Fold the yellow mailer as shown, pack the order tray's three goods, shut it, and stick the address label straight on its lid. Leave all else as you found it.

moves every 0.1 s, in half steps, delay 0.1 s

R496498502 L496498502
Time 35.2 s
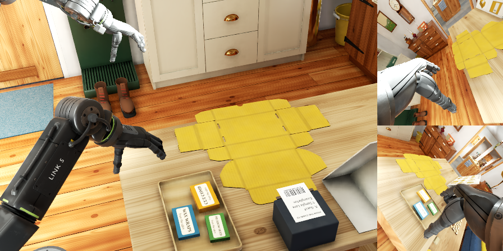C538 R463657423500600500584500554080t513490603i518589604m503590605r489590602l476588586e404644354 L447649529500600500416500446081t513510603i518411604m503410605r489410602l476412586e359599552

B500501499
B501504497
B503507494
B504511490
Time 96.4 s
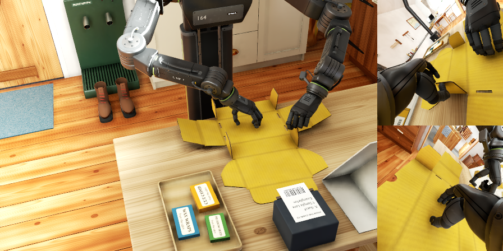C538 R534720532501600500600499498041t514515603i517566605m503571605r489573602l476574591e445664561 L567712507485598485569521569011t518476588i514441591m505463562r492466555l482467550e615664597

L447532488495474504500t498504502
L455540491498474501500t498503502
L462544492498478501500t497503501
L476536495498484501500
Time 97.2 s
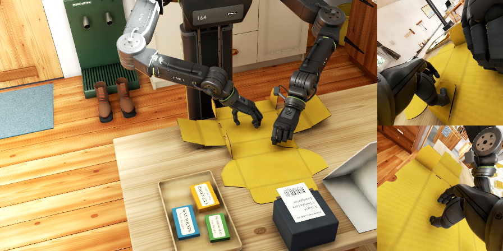C538 R534720532501600500600499498041t514515603i517566605m504571605r489573602l476575591e445663561 L556721504487597479553525581017t514481591i514441591m505463562r492466555l482467550e610666594

L539442510501524497500t500499500
L561426515505534496500
L569428518508540492500
L555436518512542488500
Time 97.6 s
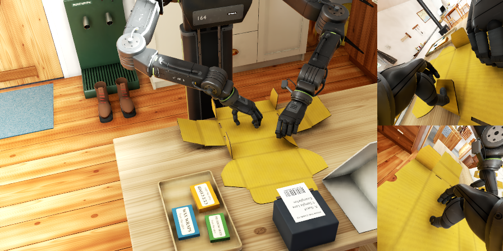C538 R534720532501600500600499498041t514515603i517566605m504571605r489573602l476574591e445663561 L563713506486598483564522574016t513480591i514441591m505463562r492466555l482467550e615662597

L535444516518540481500
L517458514520538476500
L508474514523536473500
L504488514524536470500
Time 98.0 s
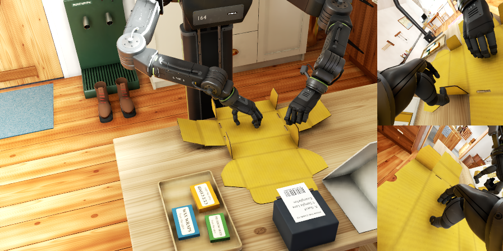C538 R534720532501600500600499498041t514515603i517566605m504571605r489573602l476575591e445663561 L570704509494600494580508559016t513480591i514441591m505463562r492466555l482467550e613656593

L502496514524534470500
L500502515524534470500
L499512513522532471500
L499540509519528474500
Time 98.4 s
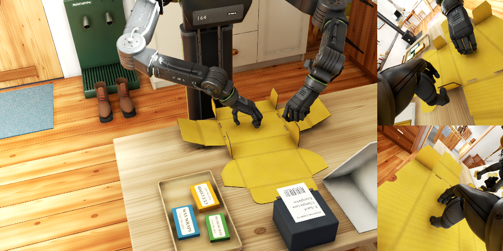C538 R534720532501600500600499498041t514515603i517566605m504571605r489573602l476575591e445663561 L571704512511599508590487541016t513480591i514441591m505463562r492466555l482467550e604652586

L499562503515522478500
L498556501
hold
L501512502
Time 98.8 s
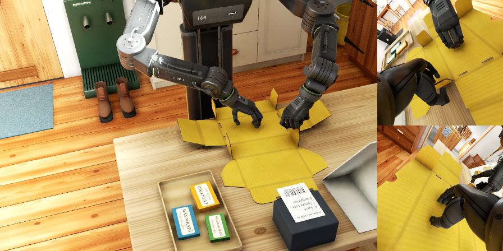C538 R534720531501600500600499498041t514515603i517566605m504571605r489573602l476574591e445663561 L571711512522597513592475529016t513480591i514441591m505463562r492466555l482467550e597654583

hold
hold
hold
L497500499500502500500
L495500498
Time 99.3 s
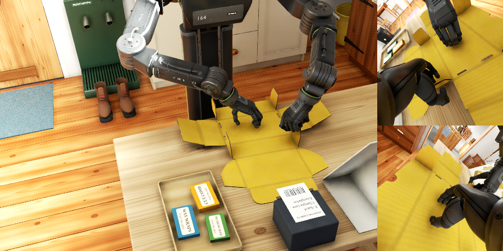C538 R534720532501600500600499498041t514515603i517567605m504571605r489573602l476574591e445663561 L571713513524596513592473529016t513480591i514441591m505463562r492466555l482467550e596655583

hold
L495498498500502500500
hold
L498500501
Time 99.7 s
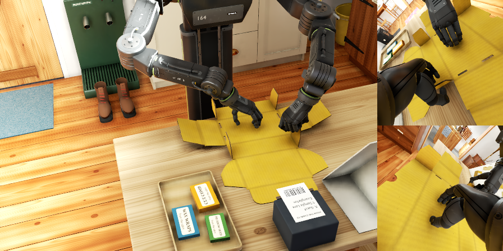C538 R534720532501600500600499498041t514515603i517566605m504571605r489573602l476574591e445663561 L571713512524596513592474528016t513480591i514441591m505463562r492466555l482467550e594655582

hold
hold
Lt501495500i501505501
hold
Li501505500
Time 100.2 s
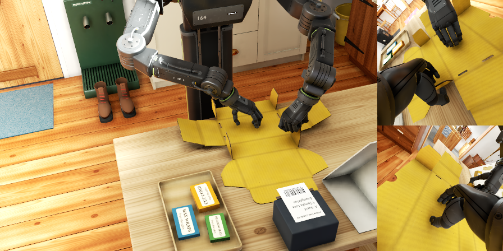C538 R534720532501600500600499498041t514515603i517567605m504571605r489573602l476574591e445663561 L570713512524596513592474527012t514478591i514444592m505463562r492466555l482467550e595655582

Li500506500
Lt500499500i500506500
Lt500498500i500505500
Lt500497500i501506500
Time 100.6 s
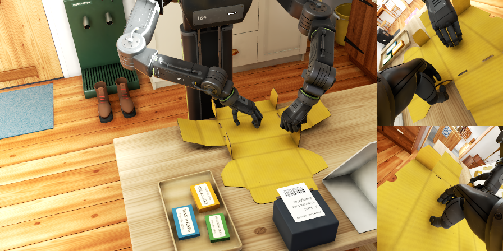C538 R534720532501600500600499498041t514515603i517567605m504571605r489573602l476575591e445663561 L570713512524596513592474527006t514475591i515450592m505463562r492466555l482467550e595655582

Lt500497499i501506499
Lt500497500i501505499
Lt500496500
Lt500498498i500503498
